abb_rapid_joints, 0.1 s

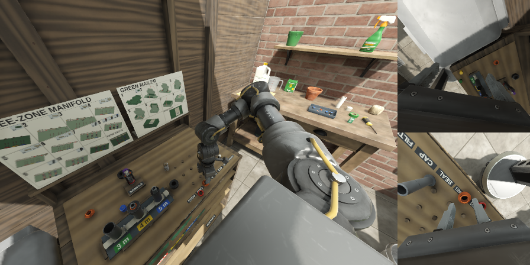R joints 93 51 -124 126 -63 -16 -85, 378 -336 77, 0 0 -100, -91 42 0, 40. L joints 140 46 -132 121 -71 27 -150, 441 352 346, 0 0 -100, 80 -60 0, 110. Torso joints 817. Base. Camera 115 -56 693, 58 -51 -64, -66 -75 0
T_ROB_R: MoveAbsJ [93.3,50.9,-123.6,126.0,-62.9,-15.9,-84.7], vmax, fine, tool0;
T_ROB_R: g_MoveTo 40.1;
T_ROB_L: MoveAbsJ [140.5,46.0,-131.8,120.6,-71.3,27.0,-150.4], vmax, fine, tool0;
T_ROB_L: g_MoveTo 110.0;
Set_torso [817.1];
Set_base [0.0,0.0,0.0];

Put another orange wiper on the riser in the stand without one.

T_ROB_R: MoveAbsJ [91.6,50.4,-123.6,124.8,-62.0,-16.8,-86.0], vmax, fine, tool0;
T_ROB_L: MoveAbsJ [140.5,45.9,-131.8,120.5,-71.3,27.1,-150.4], vmax, fine, tool0;
